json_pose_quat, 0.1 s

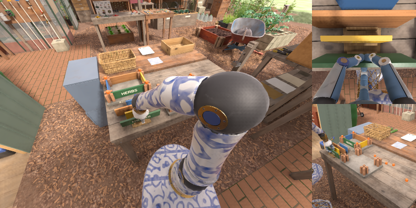R 396 218 74, 35 11 -93, -19 -96 -18, 7, tips 0 -6 146, 6 4 146, -18 11 147. Base. Camera 17 146 642, 64 -5 -77, -7 -100 0
{"arm": {"position": [0.396, 0.218, 0.074], "rotation": [0.074, -0.976, 0.112, -0.173], "gripper": 0.007, "thumb": [0.000, -0.006, 0.146], "index": [0.006, 0.004, 0.146], "middle": [-0.018, 0.011, 0.147]}, "base": [0.000, 0.000, 0.000]}

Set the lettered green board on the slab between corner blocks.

{"arm": {"position": [0.392, 0.217, 0.091], "gripper": 0.000, "thumb": [0.000, 0.002, 0.142], "index": [-0.004, -0.002, 0.139], "middle": [-0.006, 0.003, 0.141]}}
